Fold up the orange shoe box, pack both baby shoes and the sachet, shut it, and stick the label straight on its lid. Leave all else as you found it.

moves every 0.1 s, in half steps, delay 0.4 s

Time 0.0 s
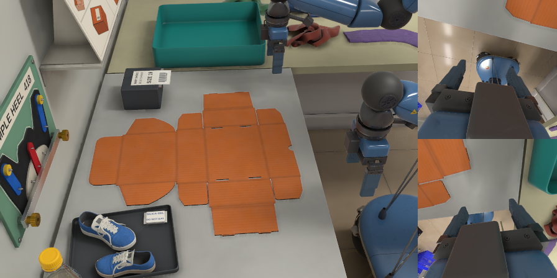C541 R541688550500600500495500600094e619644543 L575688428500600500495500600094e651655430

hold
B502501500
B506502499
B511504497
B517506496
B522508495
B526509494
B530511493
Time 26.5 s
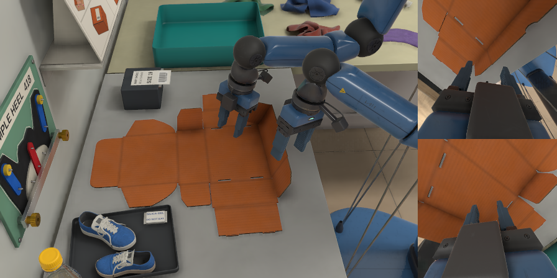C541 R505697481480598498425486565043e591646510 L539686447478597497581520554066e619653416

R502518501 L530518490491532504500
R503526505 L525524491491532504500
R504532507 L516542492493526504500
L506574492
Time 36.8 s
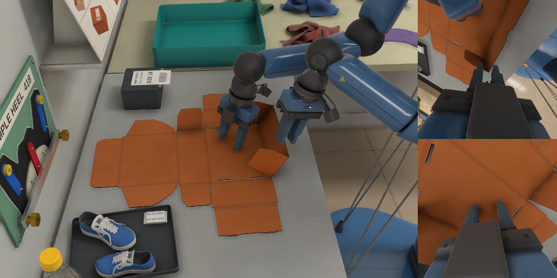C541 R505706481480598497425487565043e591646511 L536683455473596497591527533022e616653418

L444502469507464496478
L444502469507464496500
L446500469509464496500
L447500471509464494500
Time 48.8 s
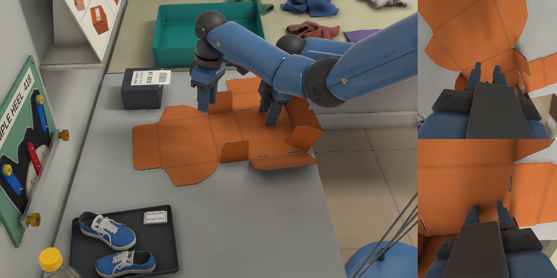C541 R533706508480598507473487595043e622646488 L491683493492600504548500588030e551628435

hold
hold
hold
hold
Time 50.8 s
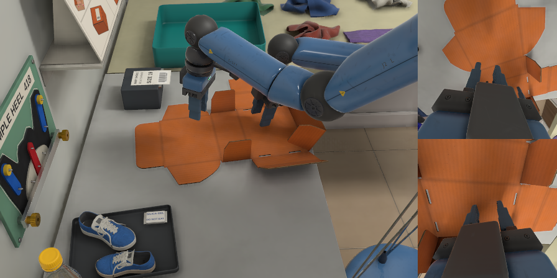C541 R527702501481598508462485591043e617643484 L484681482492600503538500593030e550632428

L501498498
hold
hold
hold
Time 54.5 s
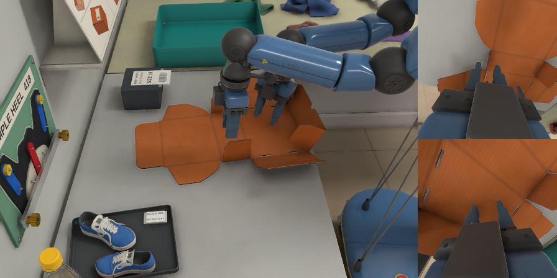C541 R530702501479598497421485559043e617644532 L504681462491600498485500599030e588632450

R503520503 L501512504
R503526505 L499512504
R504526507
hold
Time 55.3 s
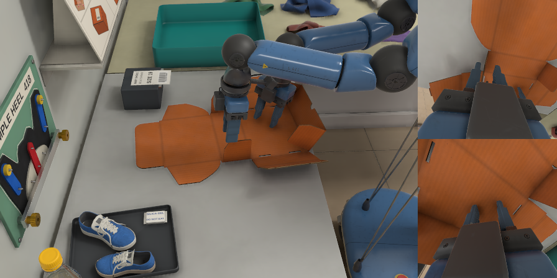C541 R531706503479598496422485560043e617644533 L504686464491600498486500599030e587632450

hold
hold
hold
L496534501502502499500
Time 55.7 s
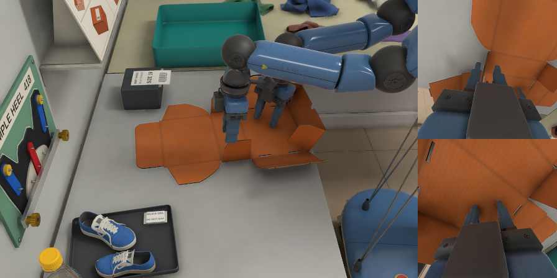C541 R531706503480598496421486560043e617644533 L504686464491600498486500599030e587632450

L496562501
L496566499
L496552501
L498540501
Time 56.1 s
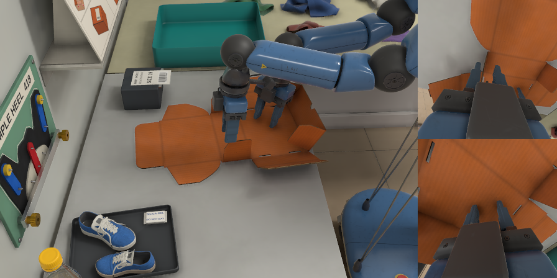C541 R531706503480598496421486560043e617644533 L504686465491600498486500599030e587631451

L498532501
L496518501
hold
hold
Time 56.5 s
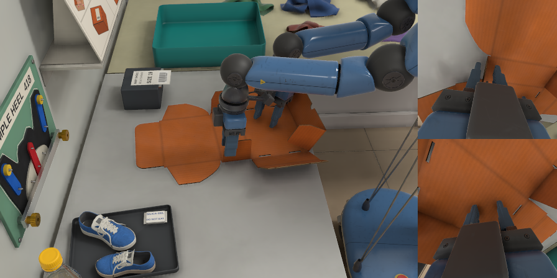C541 R531706503480598496421486560043e617644533 L504699465491600499486499599030e586631451

L498502501500500500496
L498502501
hold
L496502501499500498496
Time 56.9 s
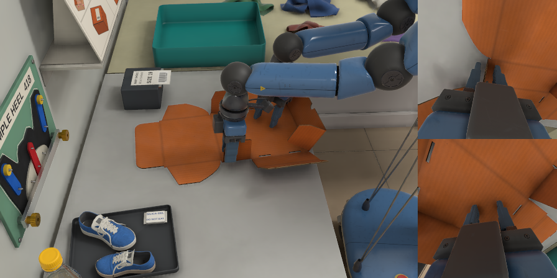C541 R531706503480598496421486560043e617644533 L504703465491600499486499599030e586630451

hold
L496500501500500500496
L498502501
L498502501500500500496
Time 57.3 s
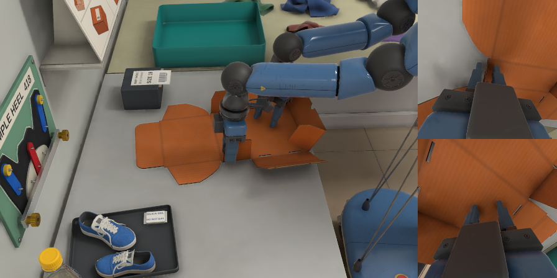C541 R531706503480598496421486560043e617644533 L504703465491600499486499599023e586630451

hold
L498502501500500500496
hold
L496502501499500498497
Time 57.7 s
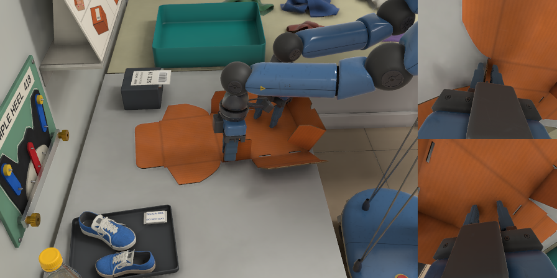C541 R531706503480598496422486560043e617644533 L504703465491600499486499599015e586630451

hold
L497502503500500500497
hold
hold
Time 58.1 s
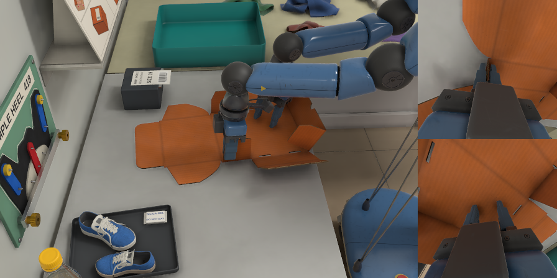C541 R531706503480598496422486560043e617644533 L504703464491600499486499599007e586631451

L499500502
L511490503499502504500
L529478507498502509500
L544474509500500508500
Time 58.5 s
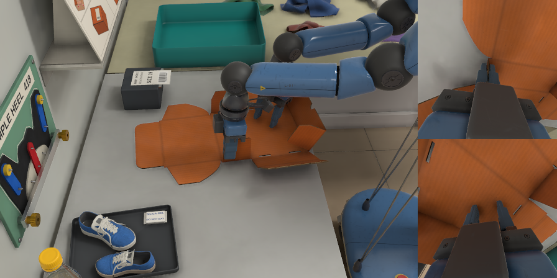C541 R531706503479598496422486560043e617644533 L504703464491600499486500599006e586630451

R503526505 L551478512500502506500
L553486513499502504500
R499526504 L555498514499502504500
L555510514501504504500
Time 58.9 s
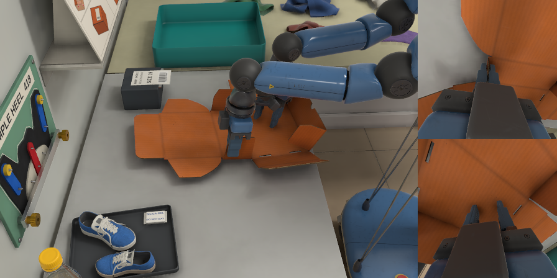C541 R531706503481598496421487560043e617644533 L507700465485599498486500599007e592635450

L558524516501504502500
L555538514500504500500
L553550513500504500500
L549560512500504500500
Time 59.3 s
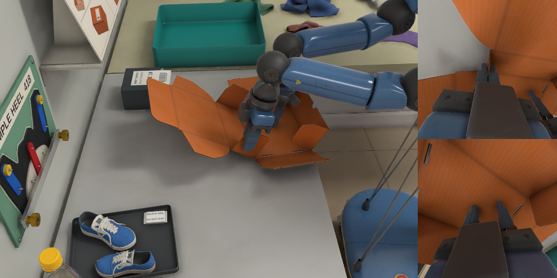C541 R531706503481598497421487560043e617644533 L517696466476597496484500599007e606644449

L539566508500504500500
L520556507499504496506
L505542503
hold
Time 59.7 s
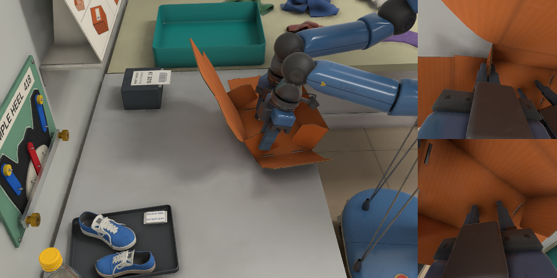C541 R531706503480598497421486560043e617643533 L527699467469595496485499599007e619648447

L494530502502504491506
hold
hold
hold
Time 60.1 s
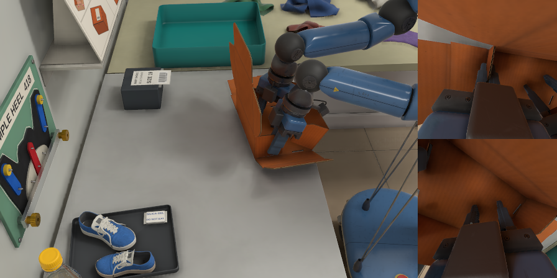C541 R531706503479598496421485560043e617644533 L532703468466594495485500599007e626650446

R500498506504486499500 L492508500
R501472510508472498500 L492500500
R499448511508466500500 L494500500
R502434508507464502500
R506432507506464500500
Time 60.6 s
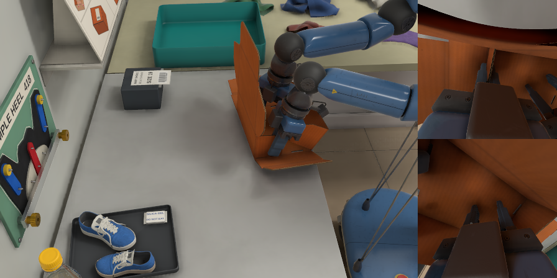C541 R531706503479598496421486560043e617644533 L532705468468595496486500599006e625650446

R509438510506466500525
R509446520506466500500
R514458531508466498500
R519466542508466498500
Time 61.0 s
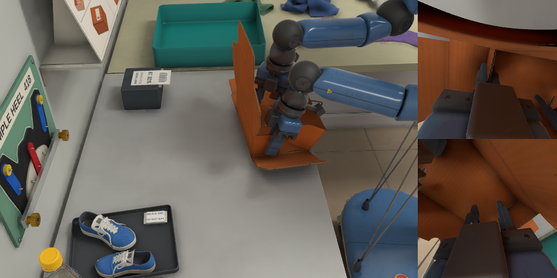C541 R531696505481598497409484539043e618645534 L530704469469595496487500599006e625650446

R525474549506466498500
R525482547506468498500
R521490540508470498500
R516514529506480490500 L500500500
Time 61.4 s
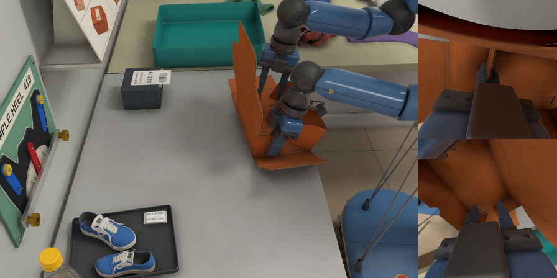C541 R534684510482598497402482513044e619645536 L531704468470595496487500599006e625650446

R509534518504492484500
R503536510503498487500
R499528502501500489500
R487520499502500491500
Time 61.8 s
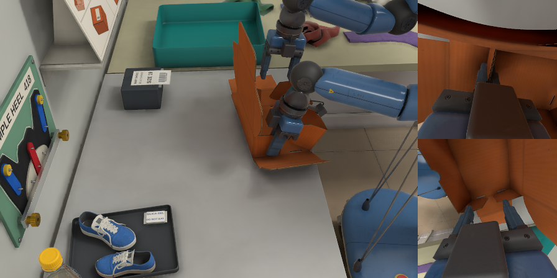C541 R539680520484599497402483488068e622647539 L531704468470595496487500599006e625650446

R479520499502500493500
R473524499500500494500
R473528499500502494500
R475532500501502496500
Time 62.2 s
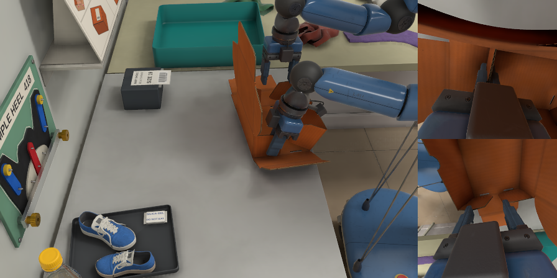C541 R540686522493600499402493484068e620646539 L531704468470595496487500599006e625650446

R482534501501500496500
R494530502
hold
hold
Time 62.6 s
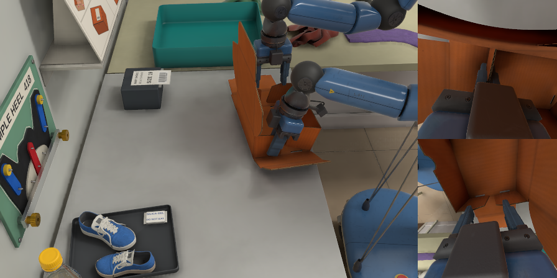C541 R534687521499600500401499484067e611642538 L531704468470595496487500599006e625650446

hold
hold
hold
L500500500
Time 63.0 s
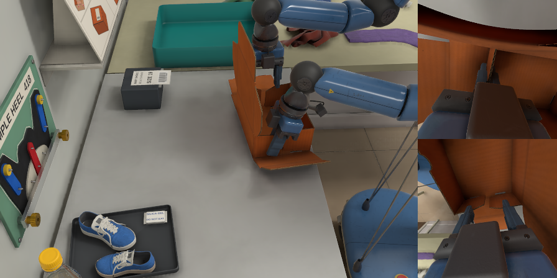C541 R530689521501600500401501484067e607639537 L531704468470595496487500599006e625650446

hold
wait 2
L499500502501498502517
hold
hold
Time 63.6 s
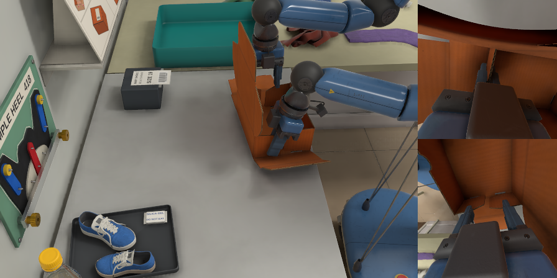C541 R530689521501600500401501484067e607639537 L531704468470595496487500599006e625650446

hold
hold
hold
L502478501504500501500
L507440504514498498500
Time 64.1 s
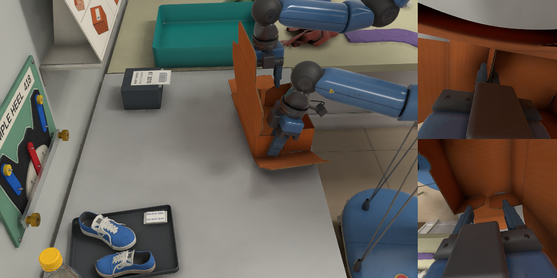C541 R530689521501600500401501484067e607639537 L531704468470595496486500599009e625650446

L510414506522498498500
L512406505525498500500
R509522504501500498504 L515420486526498497496
L521446455528496497500
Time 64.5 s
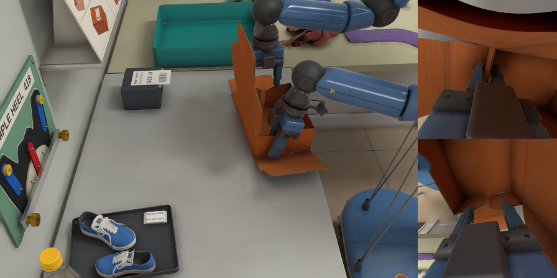C541 R530689521501600500401501484067e607639537 L531702469469595497486498599023e626651446

R509520504 L525468431529496499500
L524484419525498500500
R507522504 L525492415522498498500
L526494417522496498496
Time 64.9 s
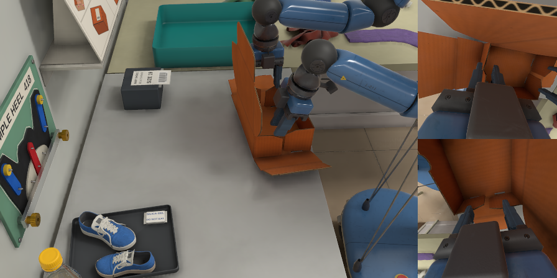C541 R530689521501600500401501484067e607639537 L534684468470594514484480597023e627651443

L519496437518498497500
L507498471508500498496
hold
L497500503500500500497
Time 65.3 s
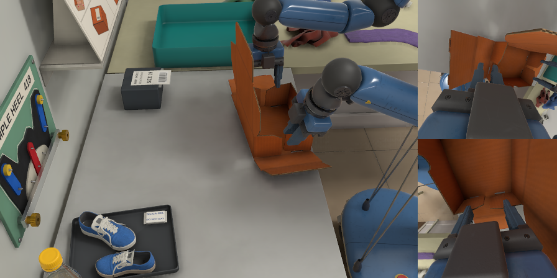C541 R530689521501600500401501484070e607639537 L540679451470590532482462591019e633652439

hold
L498502501498498501497
hold
L499500502499500498500
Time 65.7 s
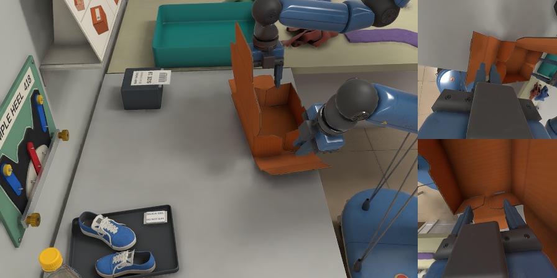C541 R530689521501600500401501484070e607639537 L543678442470587539481454587011e634652437

hold
hold
L501518481490500501500
L506534459479498499500
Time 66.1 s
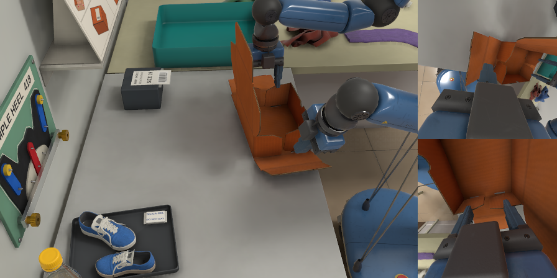C541 R530689521501600500401501484070e607639537 L543678442469587539480455587000e635652437

L508538452475496498500
L509538454475496498500
L506542459475498500500
L503546472479500499500
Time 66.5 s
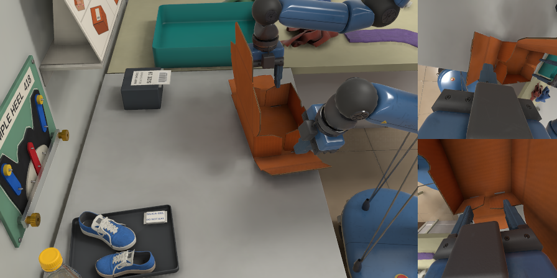C541 R530689521501600500401501484070e607639537 L544679440470588536480457588000e635652437

L499536498487500499500
L494518524498500499528
L493484535513500501500
L492454539527500501540
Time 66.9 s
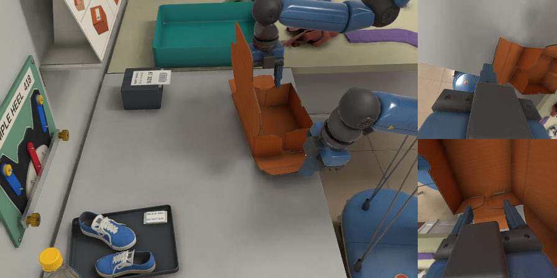C541 R530689521501600500401501484070e607639537 L545687431470593521478472593000e638652438

L493448543533502502540
L492454548533504500540
L489462554525506500540
L487466561515506500540
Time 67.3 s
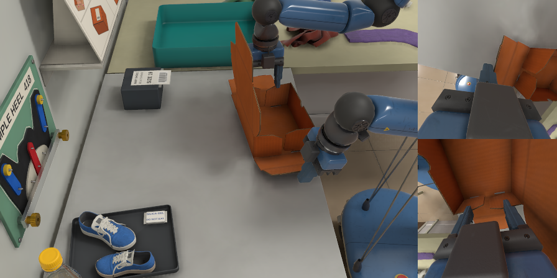C541 R530689521501600500401501484070e607639537 L545693432471594516478477595000e639652439

L488474565506504500527
L486484566501504502500
L486496566501504502500
L485506568502504501500
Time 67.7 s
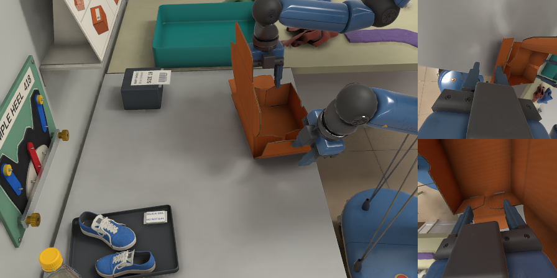C541 R530689521501600500401501484070e607639537 L544681443470587539481455587043e636652438

L485518570504506499500
L487528570505506497500
L489542561506506492500
L491550552501506489500
